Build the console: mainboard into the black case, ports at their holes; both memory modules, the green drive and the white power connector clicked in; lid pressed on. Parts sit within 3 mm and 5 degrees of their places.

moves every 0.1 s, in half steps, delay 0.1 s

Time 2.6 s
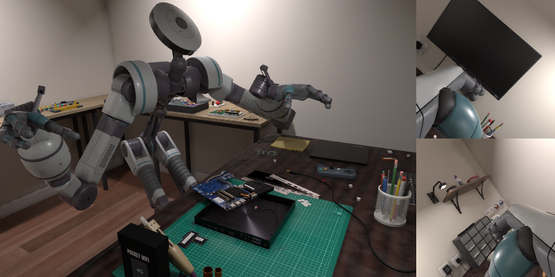C518 R404551421590526464471473408119t521486652i530630654m506630655e360644524 L584555510506527404400508496119t521513652i530370654m506370654e598602648

hold
Li499500500m500502500
Li497500500m500524498
Li494500500m500554482
Li493500499m502567454
Lm503548448
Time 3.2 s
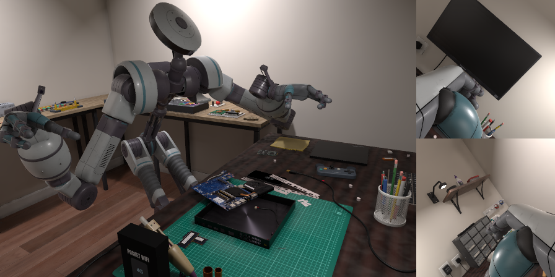C518 R404551421590526464471473408119t521486652i530630654m506630655e360644524 L584554510506527404400508496102t521514652i525371653m505411645e598602648

Lm502521463
hold
Lm500502492
Lm500500494
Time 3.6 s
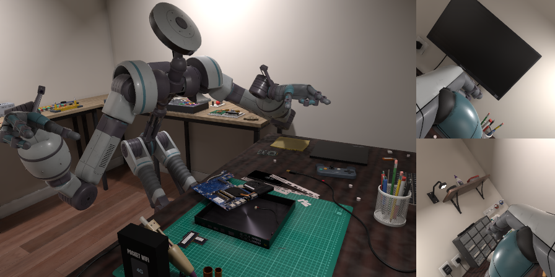C518 R404551421590526464471473408119t521486652i530630654m506630655e360644524 L584554510506527404400508496083t521514652i522375654m508445598e598602648

B501498500
B502492498
B504483497
B505475495
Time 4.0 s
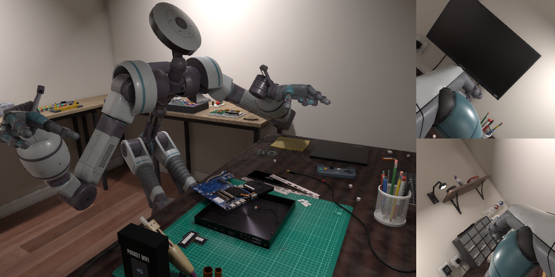C518 R403550420590526464471472408119t521486652i530630654m506630655e360644523 L583555509506527404400508496083t521514652i522375654m508445593e598602647

B507470494
B508466493
B508466493
B508467494
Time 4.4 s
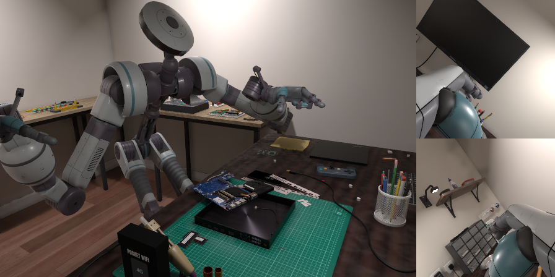C518 R392550410589526462469473409119t521486652i530630654m506630655e351644515 L574554496504527404400508498083t521514652i522375654m508445593e591602635

B507472494
B505478496
B503486497
hold
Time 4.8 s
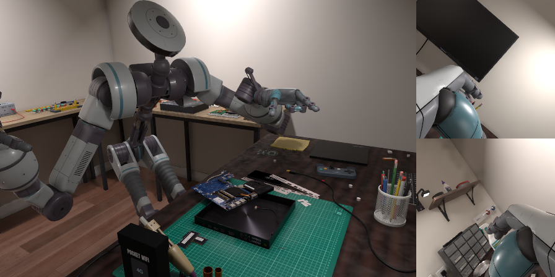C518 R382551401589526461468473409119t521486652i530630654m506630655e343644507 L565555485503528404400508499083t521514652i522375654m508445593e584602623

hold
hold
hold
hold
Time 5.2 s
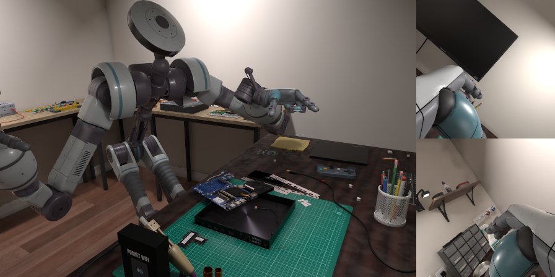C518 R382550402588526461468473409119t521486652i530630654m506630655e342644506 L565554485503527404400508499083t521514652i522375654m508445593e583602622

hold
hold
L499502498503502498500
L495508497506504495500
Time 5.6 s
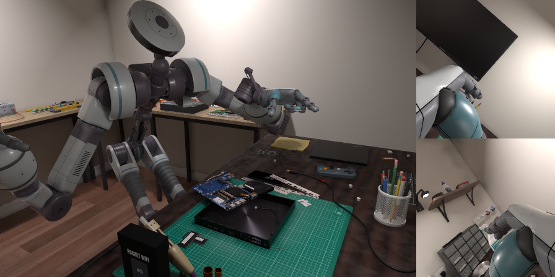C518 R382551401588526461468473409119t521486652i530630654m506630655e342644506 L565555484503527404400508499083t521514652i522375654m508445593e583602622

L491512492512508493500
L487518490515512490500
L486522488520516487500
L481530489523520484500
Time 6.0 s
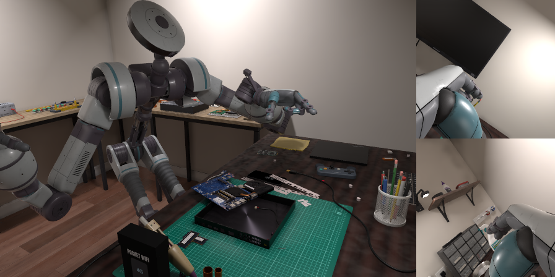C518 R382551401588526461468473409119t521486652i530630654m506630655e342644506 L562558483499536407401514507083t521514652i522375654m508445593e584600622

L481532489528522483500
L478540492531526481500
L478542495533528477500e517454522
L477546500534532475500e518448526
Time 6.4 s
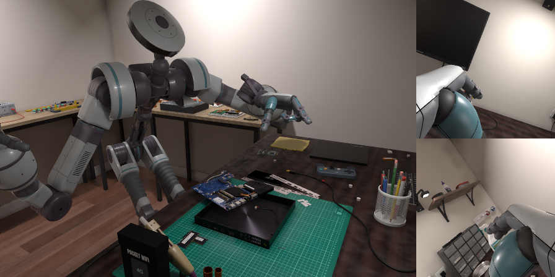C518 R382551401588526461468473409119t521486652i530630654m506630655e342644506 L558566481490554416406523526083t521514652i522375654m508445593e587595625

L481548505536534474500e518446526
L482552509537536476500e517448530
L484552515536538474500e515448534
L486550524534542475500e511444537
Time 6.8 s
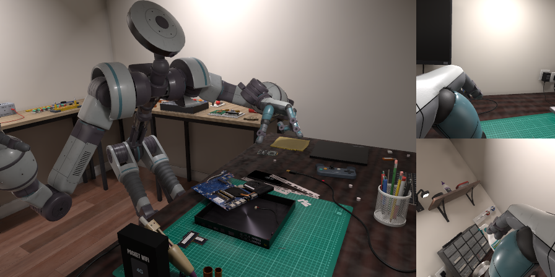C518 R382551401588526461468473409119t521486652i530630654m506630655e342644506 L554577483485574435420530552083t521514652i522375654m508445593e590585629

L489548532533542477500e510442541
L495542535529542479500e508440542
L498540540528544480500e505442545
L502536542523544481500e502446547
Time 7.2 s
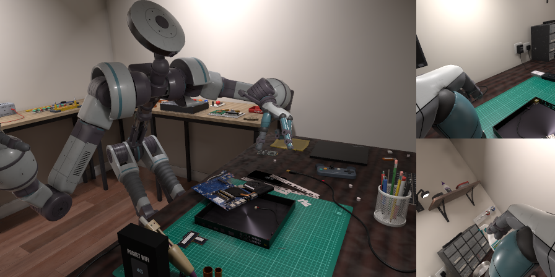C518 R382551401588526461468473409119t521486652i530630654m506630655e342644506 L552587490483589457444527578083t521514652i522375654m508445593e592574637

L505528545519542482500e499446550
L509522547514540486500e495448548
L513516546511538488500e493452549
L516510543507536489500e491456553
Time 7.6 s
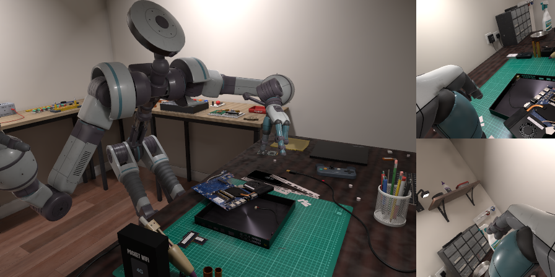C518 R382551401588526461468473409119t521486652i530630654m506630655e342644506 L553593500484595473472522593083t521514652i522375654m508445593e592563646

L520504541503532490500e488460553
L522500541498530491500e484464551
L524496537495526494500e484464554
L526492533492522493500e483468552
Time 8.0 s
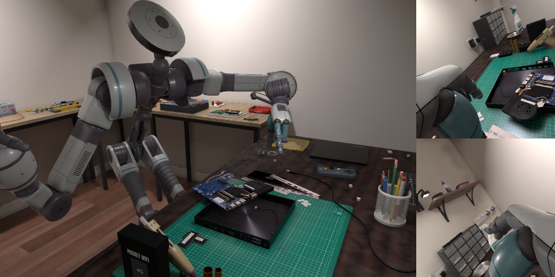C518 R382551401589526461468473409119t521486652i530630654m506630655e342644506 L557594508486596478494522597083t521514652i522375654m508445593e590555656

L528490529491518495500e482474545
L530488528489516493500e481478541
L530488525488514494500e481484541
L530484522487510493500e482486538
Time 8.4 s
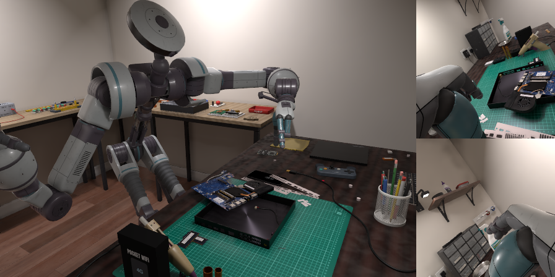C518 R382551401589526461468473409119t521486652i530630654m506630655e342644506 L563592514488595472508529595083t521514652i522375654m508445593e586550666

L529486520488508494500e483488537
L527486517488506494500e484490531
L527488514488504494500e484494528
L523490513489502496500e487494523
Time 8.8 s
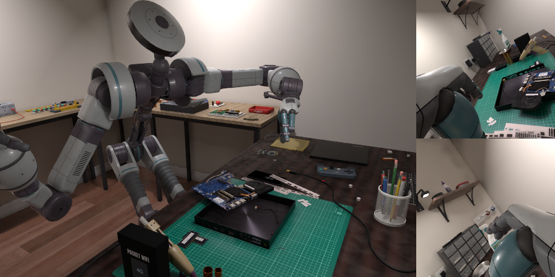C518 R382551401588526461468473409119t521486652i530630654m506630655e342644506 L568589517490593464514537592083t521514652i522375654m508445593e583547673

L522492511492500496500
L516492508495500497500
L512496506496500498500
hold
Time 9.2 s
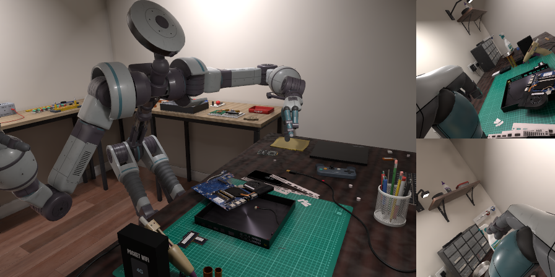C518 R382551401588526461468473409119t521486652i530630654m506630655e342644506 L572587519492591459516541590083t521514652i522375654m508445593e580546677

L504498502499500498500
L500498500
hold
hold
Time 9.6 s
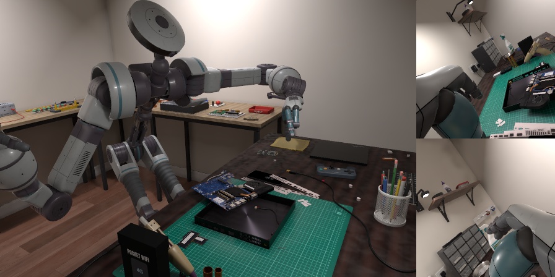C518 R382551401588526461468473409119t521486652i530630654m506630655e342644506 L573587519493591459516542589083t521514652i522375654m508445593e580546678

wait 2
R503500500
R509500498500498500500
R516498498502496499500
R523498497502494499500e509500485
R532496498503492498500e513500482
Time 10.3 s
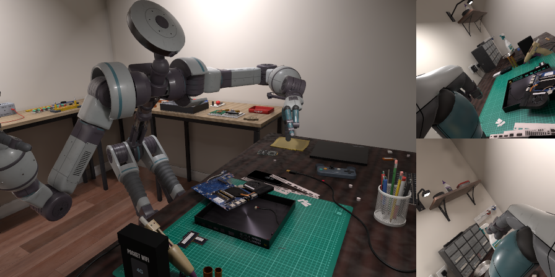C518 R383551401589526462469473409119t521486652i530630654m506630655e342644506 L573587519493591459516542589083t521514652i522375654m508445593e580546678

R539496497503490498500e517500479
R546494497503490498500e517498476
R552494497503488498500e519498472
R558492499505486496500e521496468
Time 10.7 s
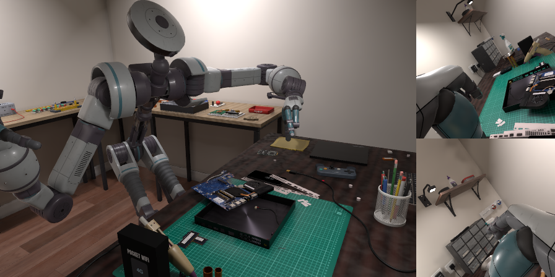C518 R391550401592525468474475407119t521486652i530630654m506630655e345643501 L573587519493591459516542589083t521514652i522375654m508445593e580546678

R564490500505484496500e522494467
R571488502505482496500e526492462
R578488504506482498500e529490459
R583486505507480499500e529488456
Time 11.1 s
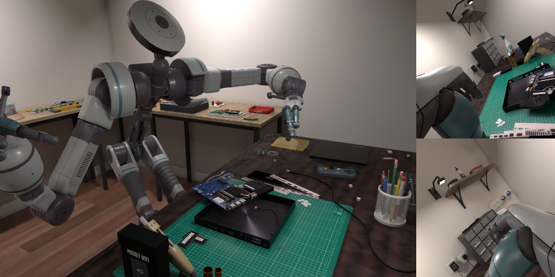C518 R403548401595523479484479404119t521486652i530630654m506630655e349642495 L573586519493591459516542589083t521514652i522375654m508445593e580546678

R587482510506480498500e532486454
R591482515506478501500e534484453
R596482518506476501500e535482451
R599476521507476502500e537478447
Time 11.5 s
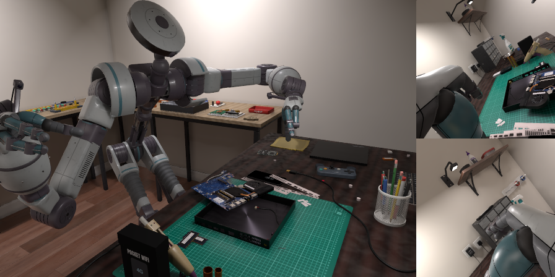C518 R421545404597524494498483401119t521486652i530630654m506630655e356640486 L573587519493591459516542589083t521514652i522375654m508445593e580546678

R601478527507474502500e539476446
R600474533507474505500e538472444
R601476537505474506500e538468444
R601474543505474509500e540464445
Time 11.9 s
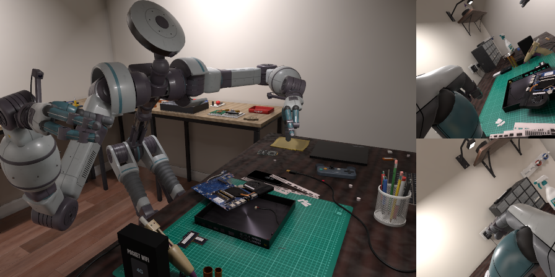C518 R441541410596526512516488402119t521486652i530630654m506630655e363635475 L573587519493591459516542589083t521514652i522375654m508445593e580546678

R600476545506474511500e542462444
R598476550506474511500e542458444
R595478555506476513500e540456445
R591480560502476516500e539450446
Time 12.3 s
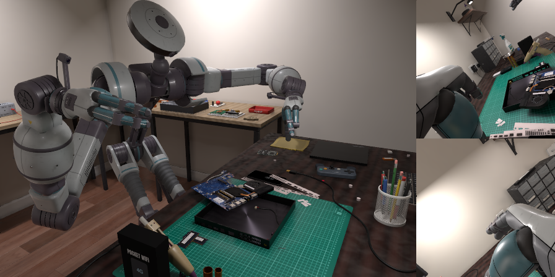C518 R461536420590531530534494406119t521486652i530630654m506630655e371627463 L573587519493591459516542589083t521514652i522375654m508445593e580546678

R590480564501476517500e539446446
R588486565499476518500
R585488568498476520500
R586490572492472519500e539438453
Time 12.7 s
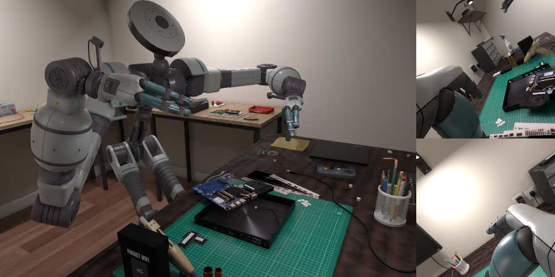C518 R479533433579541545549500413119t521486652i530630654m506630655e379617453 L573587519493591459516542589083t521514652i522375654m508445593e580546678

R585492578485468517500e538436454
R587496584478464515500e539436459
R589502590473460511500e541438462
R590506594468454508500e544436465
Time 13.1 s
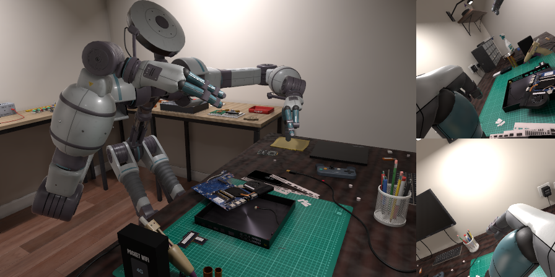C518 R495533449562555556566500425119t521486652i530630654m506630655e387604443 L573587519493591459516542589083t521514652i522375654m508445593e580546677

R586512595465452505500e541438468
R580516594466450502500e539438472
R575524591467452501500e536438474
R569530586469452499500e534438478
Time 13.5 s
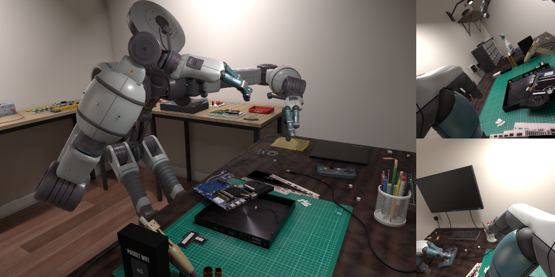C518 R511536468540571558587490452119t521486652i530630654m506630655e396591437 L573587519493591459516542589083t521514652i522375654m508445593e580546677

R562534581470454498500e529438479
R556538573473458498500e529436482
R549544568473460498500e525436483
R545548559475462497500e526436487
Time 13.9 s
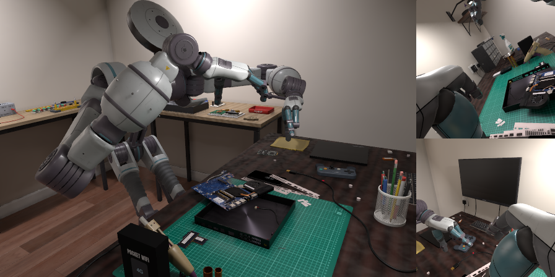C518 R523543484522583552598484484119t521486652i530630654m506630655e403578432 L573587519493591459516542589083t521514652i522375654m508445593e580546678

R538550551476464499500e521436488
R535554544479466499500e517436489
R531554536479468499500e515436490
R527556527480470498500e512440493
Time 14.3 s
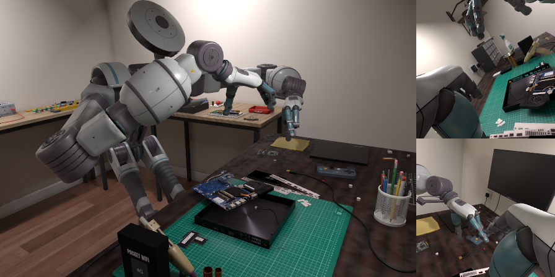C518 R530554494509591541598484512119t521486652i530630654m506630655e408565430 L573587519493591459516542589083t521514652i522375654m508445593e580546678

R522556521480472498500e512440496
R520556512483476498500e508442497
R517554505483478498500e509442498
R513554497483480498500e507444499
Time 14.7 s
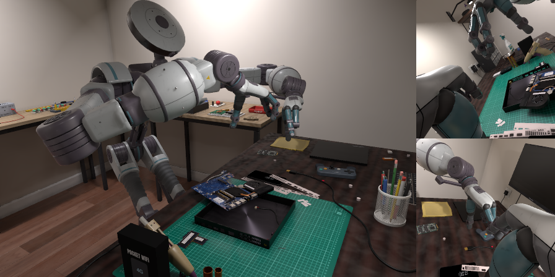C518 R535565498503596529593487533119t521486652i530630654m506630655e410552429 L573586519493591459516542589083t521514652i522375654m508445593e580546678

R509552493484482500500e502448499
R508550488486484498500e500450500
R506548485486486498500e501452502
R504544479486488498500e502454503
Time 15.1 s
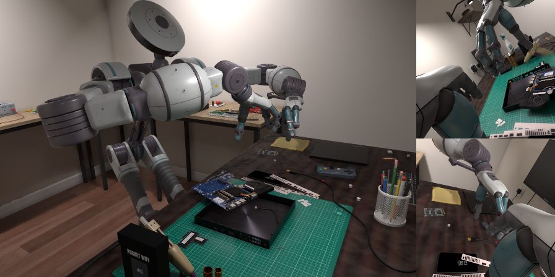C518 R537576496500598519588491547119t521486652i530630654m506630655e412542429 L573587519493591459516542589083t521514652i522375654m508445593e580546678

R501540476487490500500e500458503
R500536474489490499500e501460504
R500532474489492499500e498460504
R498530476490492500500e501464504
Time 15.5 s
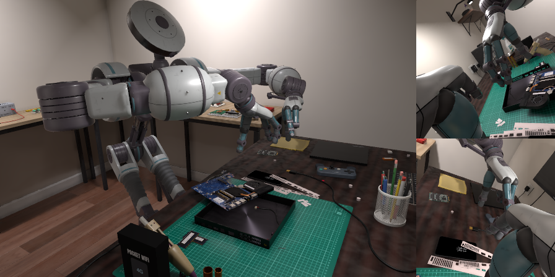C518 R537585491499599511584495554119t521486652i530630654m506630655e412533429 L573587519493591459516542589083t521514652i522375654m508445593e580546678

R497528477492494499500e498468504
R498524476492494499500e501472504
R497520477493496498500e498474504
R497518480494496499500e498482501
